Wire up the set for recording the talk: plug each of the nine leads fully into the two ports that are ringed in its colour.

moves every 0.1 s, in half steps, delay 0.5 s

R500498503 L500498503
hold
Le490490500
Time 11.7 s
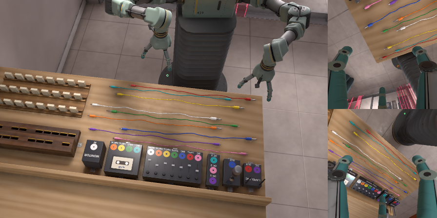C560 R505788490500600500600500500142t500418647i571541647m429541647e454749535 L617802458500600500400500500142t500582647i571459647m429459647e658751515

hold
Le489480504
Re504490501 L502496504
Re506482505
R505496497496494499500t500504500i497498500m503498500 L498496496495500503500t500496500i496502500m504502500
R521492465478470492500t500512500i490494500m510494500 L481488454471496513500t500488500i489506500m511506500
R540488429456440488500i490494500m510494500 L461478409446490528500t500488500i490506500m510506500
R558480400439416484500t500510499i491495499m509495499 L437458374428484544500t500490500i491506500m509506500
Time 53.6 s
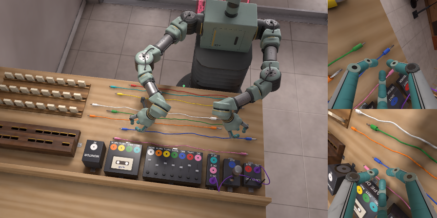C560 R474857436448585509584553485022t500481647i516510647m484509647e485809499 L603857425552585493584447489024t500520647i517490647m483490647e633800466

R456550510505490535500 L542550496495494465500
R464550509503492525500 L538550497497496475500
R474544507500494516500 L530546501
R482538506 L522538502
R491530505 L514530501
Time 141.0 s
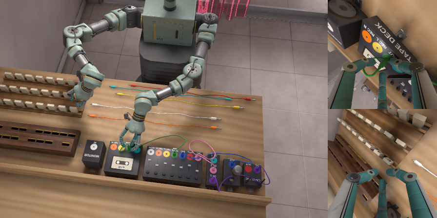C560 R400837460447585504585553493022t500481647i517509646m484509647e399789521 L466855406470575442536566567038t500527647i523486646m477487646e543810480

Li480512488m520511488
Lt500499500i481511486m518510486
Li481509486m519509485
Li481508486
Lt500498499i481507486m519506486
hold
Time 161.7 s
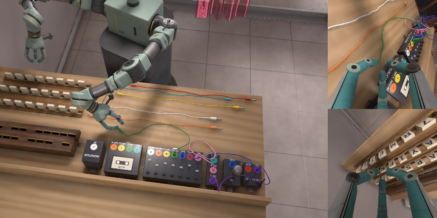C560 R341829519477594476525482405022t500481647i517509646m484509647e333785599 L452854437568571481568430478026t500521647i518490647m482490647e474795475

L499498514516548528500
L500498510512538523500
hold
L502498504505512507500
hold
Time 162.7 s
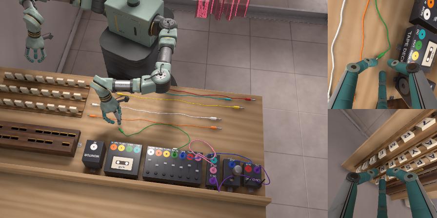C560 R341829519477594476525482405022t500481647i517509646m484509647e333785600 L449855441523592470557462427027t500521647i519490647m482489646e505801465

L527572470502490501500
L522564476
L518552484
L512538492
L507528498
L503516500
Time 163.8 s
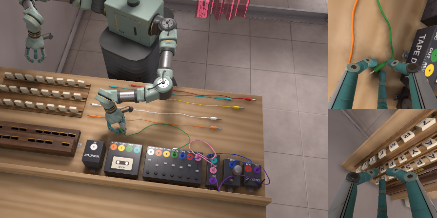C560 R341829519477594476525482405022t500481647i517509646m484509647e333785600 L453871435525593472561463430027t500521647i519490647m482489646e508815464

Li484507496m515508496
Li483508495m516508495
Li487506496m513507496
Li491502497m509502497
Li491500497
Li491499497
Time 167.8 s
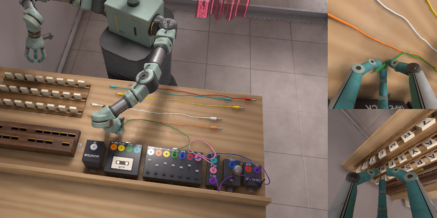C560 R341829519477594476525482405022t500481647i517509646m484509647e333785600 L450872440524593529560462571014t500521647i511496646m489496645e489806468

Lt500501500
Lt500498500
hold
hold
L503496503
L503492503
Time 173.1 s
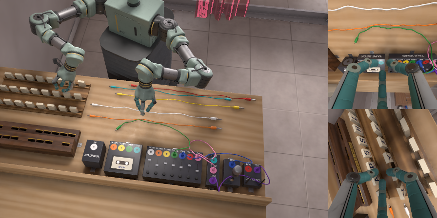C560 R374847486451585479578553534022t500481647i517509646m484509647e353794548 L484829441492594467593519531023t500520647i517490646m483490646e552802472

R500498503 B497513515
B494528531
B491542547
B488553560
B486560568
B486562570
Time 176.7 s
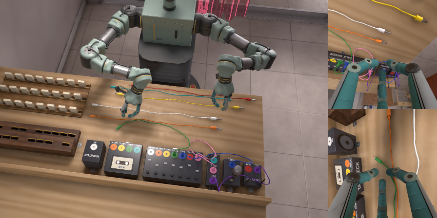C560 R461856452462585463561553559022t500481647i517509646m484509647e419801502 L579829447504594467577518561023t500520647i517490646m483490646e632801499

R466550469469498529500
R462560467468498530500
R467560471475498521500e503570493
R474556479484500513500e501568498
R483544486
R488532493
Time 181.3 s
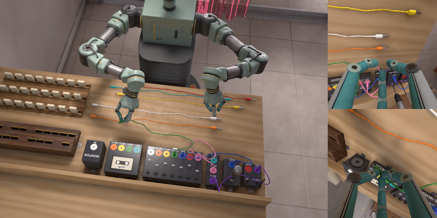C560 R460846437474587458595514471005t500484646i508501643m494502642e418798502 L571839445520596481591489539023t500520647i517490646m483490646e619798490

R512454479480556442500 L475526495515522481500e443492475
R512454479481556441500 L474526494515522481500e443498475
R512454479481558441500 L474526494514522480500
R513456474480556442500 L475526495514522480500
R510466456482554446500 L477526497514520480500e442500479
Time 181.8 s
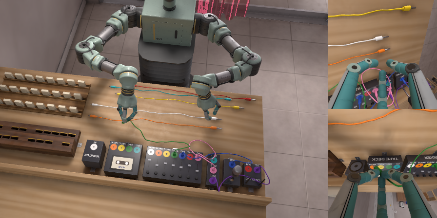C560 R463837432491587452574473438005t500484646i508501643m494502642e415797505 L566845443531594487593473524023t500520647i517490646m483490646e611795486

R507480434482548452500 L478522495514518483500
R501510413488534464500 L481520495513516484500
R496542404 L483518496510516488500
R493572420496508492500 L486516499507514488500
R495588442 L487514500506512489500
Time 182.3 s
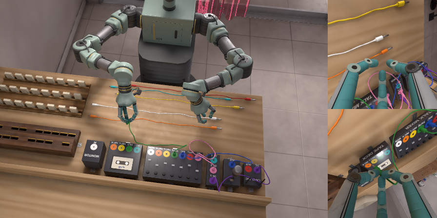C560 R466829427504581441529443423005t500484646i508501643m494502642e412796507 L562850442541591491591459506023t500520647i517490646m483490646e600795481

R497590469 L490510500506510492500e466500491
R499582486 L492508501505508494500
R498556496 L494504501504506495500
R500530500
L499498502
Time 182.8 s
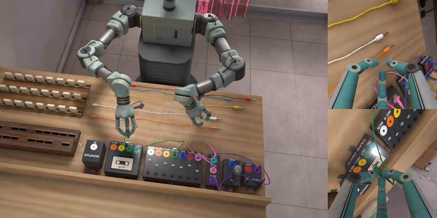C560 R465834410507576435503435424005t500484646i508501643m494502642e417803502 L558854441549587492586450493023t500520647i517490646m483490646e592795479

hold
hold
hold
hold
L502496501
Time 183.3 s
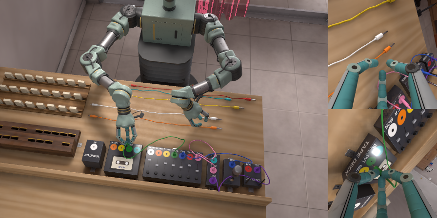C560 R465847407507575435503434425005t500484646i508501643m494502642e418812501 L557856441553585492584447488023t500520647i517490646m483490646e588794478

L503496503
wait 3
R500504503494500498500
R502510501488500496500
R502516504
R501518506
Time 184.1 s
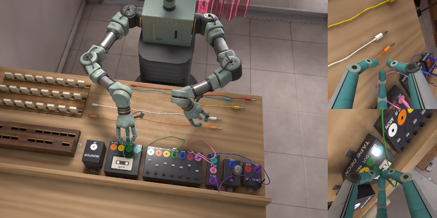C560 R465847407507575435503434425005t500484646i508501643m494502642e418813501 L557856441552585492584447488023t500520647i517490646m483490646e588794478

R501514506
R500512503
R500508500
R498506496
R500506500
R501506506
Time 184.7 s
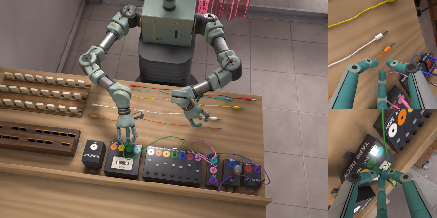C560 R465849407508572431502431428005t500484646i508501643m494502642e416816502 L557856441553585492584447488023t500520647i517490646m483490646e588794478

hold
hold
hold
hold
R502498501
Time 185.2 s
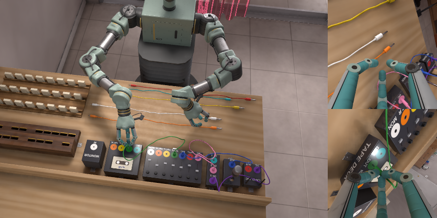C560 R465851407508572431502430428005t500484646i508502643m494502642e416817502 L557856441552585492584447488023t500520647i517490646m483490646e588794478

R502494501
R500488500
R500480500
R502478501
R500478503
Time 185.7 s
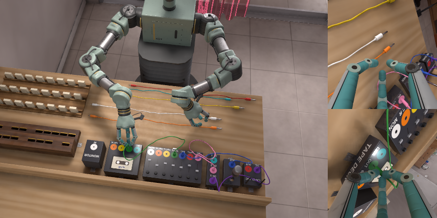C560 R465852407508571431502430428005t500484646i508503643m494504643e416818503 L557856441552585492584447488023t500520647i517490646m483490646e588794478

R502486504
hold
hold
hold
hold
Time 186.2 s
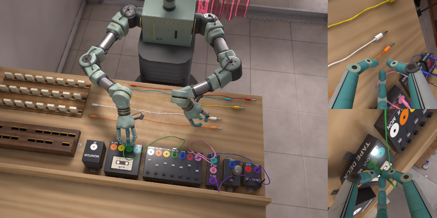C560 R465850407508572431502431428005t500484646i508502643m494503642e416816502 L557856441553585493584447488023t500520647i517490646m483490646e588794478

L500498503
hold
R502496501
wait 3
R501504506496500502500
R501512508495500503500
R501516508
R501514506
R500510500
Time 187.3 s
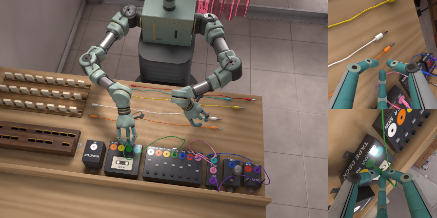C560 R465849407508572431502431428005t500484646i508502643m494503642e416815502 L557856441553585492584447488023t500520647i517490646m483490646e588794478

R497506497
R498504499
R499504504
R501506506
hold
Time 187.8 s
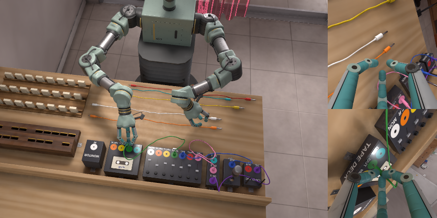C560 R465851407507570429503429430005t500484646i508502643m494503642e416817503 L557856441553585493584447488023t500520647i517490646m483490646e588794478

hold
hold
R500498503
R500492503
R502486501
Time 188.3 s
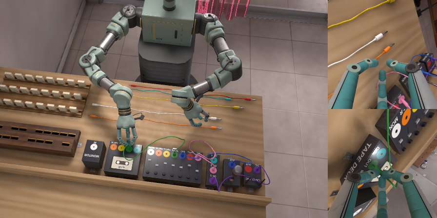C560 R465852407507570429503429430005t500484646i508503643m494503642e416818503 L557856441552585492584447488023t500520647i517490646m483490646e588794478

R502480501
R502478501
R500478503
hold
hold
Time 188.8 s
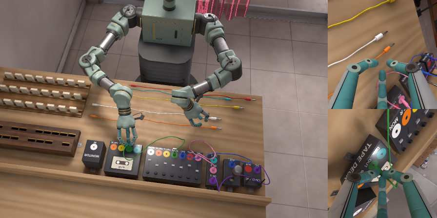C560 R465852407507570429503429430005t500484646i508503643m494503643e416818503 L557856441552585493584447488023t500520647i517490646m483490646e588794478

hold
hold
R500498500494502501500
R498502499489504501500
R500508500
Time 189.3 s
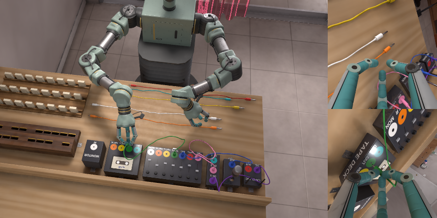C560 R465849407507570429503429430005t500484646i508503643m494503642e416816503 L557856441553585492584447488023t500520647i517490646m483490646e588794478

R500514503
R500514503
R500512503
R497508500
R497504497
R497504500
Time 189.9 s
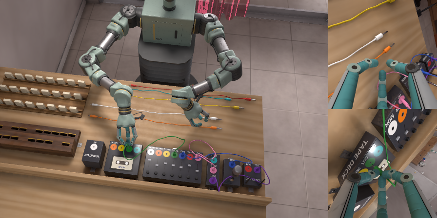C560 R465849407506567426502426433005t500484646i508503643m494503642e415818503 L557856441552585492584447488023t500520647i517490646m483490646e588794478

R502506504
hold
hold
hold
hold
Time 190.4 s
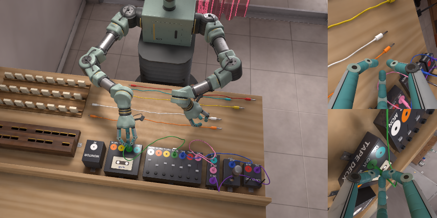C560 R464852406506567426502426433005t500484646i508503643m494503642e415819503 L557856441552585493584447488023t500520647i517490646m483490646e588794478

R499506504
R499512504
R499518507
R499524507
R499526507
R501528506
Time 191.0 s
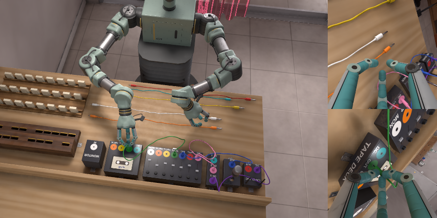C560 R465852407506567426502426433005t500484646i508503643m494503642e415820503 L557856441552585492584447488023t500520647i517490646m483490646e588794478

R501532506i491496495
R499534504m509493494
R499534504
Ri490494495m509492494
hold
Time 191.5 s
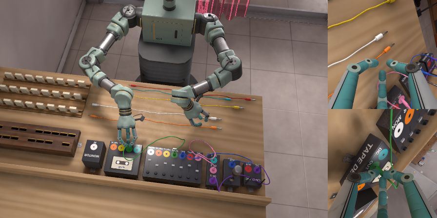C560 R465854407506566425502425434007t500484646i509505643m494505643e415822504 L557856441552585492584447488023t500520647i517490646m483490646e588794478

hold
hold
hold
R499524502
R499528502
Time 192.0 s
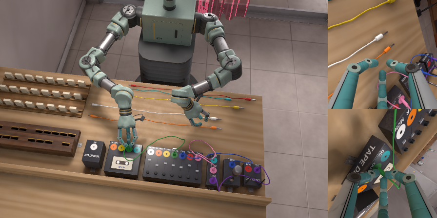C560 R465856408506565424502424435011t500484646i510509644m492508644e414823504 L557856441552585492584447488023t500520647i517490646m483490646e588794478

R497530503
R499528502
hold
hold
R500506497t500498501i507500503m492502503
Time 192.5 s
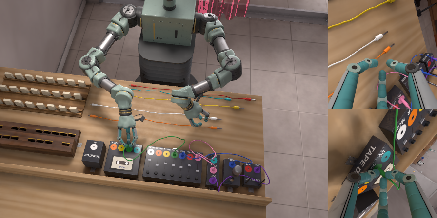C560 R465856408506565424502424435012t500484646i510510644m491508644e414824504 L557856441552585492584447488023t500520647i517490646m483490646e587795478

R499490494i508500503m490502503
R498480496t500498500i509499503m489502503 L500500500
R497468503i506499502m494502502
R498458524i501500500m500501500 L503496505
R496448540500498503500i498500499
R487444557508490509500m502499499 L503496505
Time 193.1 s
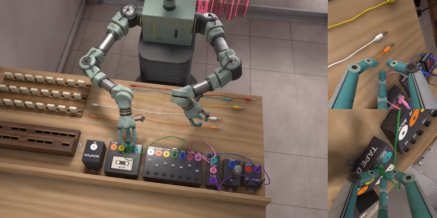C560 R465857408506565425502424435012t500484646i510510644m491508644e414824505 L557856441552585492584447488023t500520647i517490646m483490646e587794478

R477446564517482517500
R466464565527470527500m501499500
R458484561535460536500m501500500 L500500503
R454500560540454543500
R452508556543450545500 L502500504
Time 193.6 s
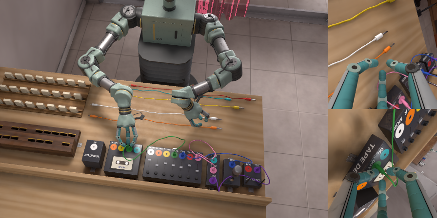C560 R464853410506567426502426433023t500482646i518509647m482510647e413821505 L557856441553585492584447488023t500520647i517490646m483490646e588794478

R452510556546450545500
R452512556546450545500 L503498503
R453510557546450545500
R453512557545450547500
R453510557543450545500 L502498504500498500500
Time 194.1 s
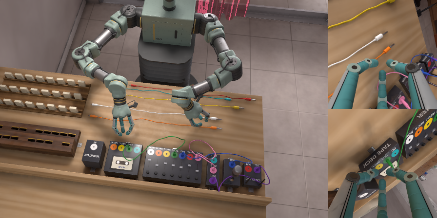C560 R458847422506579439528440425021t500482646i517509647m484509647e407811508 L557856441553585492584447488023t500520647i517490646m483490646e588794478

R453512557543450545500
R453512557543450545500
R455514556545452547500
R455514556545452547500 L502498501
R455514556545452547500
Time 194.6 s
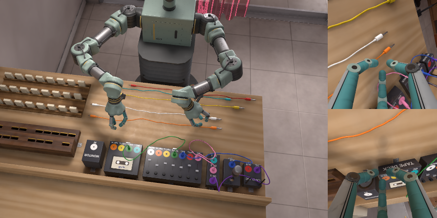C560 R448850434495594467566478428021t500482646i517509647m484509647e408803508 L558856441553585492584447488023t500520647i517490646m483490646e588794478

R457514556542454544500 L503498503
R460512553540456540500
R466510545532464534500
R474508535525472526500
R484504523517482517500
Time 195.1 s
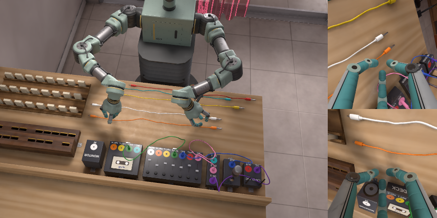C560 R439853445473596490587520454021t500482646i517509647m484509647e411799507 L558857441553585493584447489023t500520647i517490646m483490646e588794478

hold
hold
hold
hold
R490508502500506510500 L513510500499500489500
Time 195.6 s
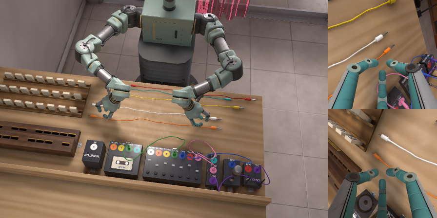C560 R431856455451587503586549488021t500482646i517509647m484509647e413797506 L558857441553585493584447489023t500520647i517490646m483490646e589794478

R477522502501510521500 L527524499498498477500
R465538502501516534500 L541540497495498465500
R456546500504518539500 L548550495494496459500
R458552502502518535500 L545554495495498465500
R462552503503514528500 L539554496496498476500
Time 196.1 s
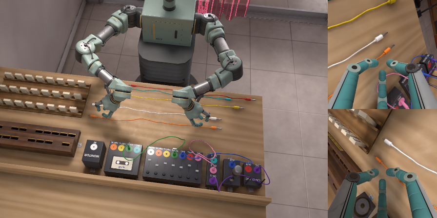C560 R430857456447585505585553494021t500482646i517509647m484509647e414796505 L558857441553585493584447489023t500520647i517490646m483490646e589794478

R471548504 L528546500497500487500
R481540505 L520538501
R488530506 L514528501500500497500
R492522504 L509522502
R497514503
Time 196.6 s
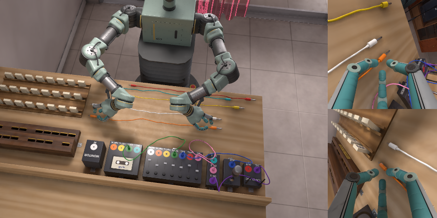C560 R422864456432572513571570487021t500482646i517509647m484509647e419799502 L566865440570571492571430492023t500520647i517490646m483490646e584798477

hold
R500504503 Lm499498501
Ri500502501 Li501497501m499497501
Ri500503501m500503501
Ri500504501 Li501496502
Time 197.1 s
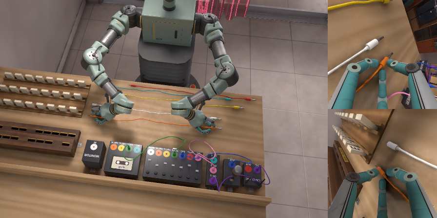C560 R418871457428568515567573486020t500482646i516508646m484509646e420805500 L570872440573568491568427492022t500520647i517492646m484492646e584803476

Rm499504501 Li482508493m518509492
Ri500505501 Li482509491m519509491
hold
Ri500506502m499505502 Li489503494m510503494
Rm499506502 Li489500496m509500496
Ri500507502
hold
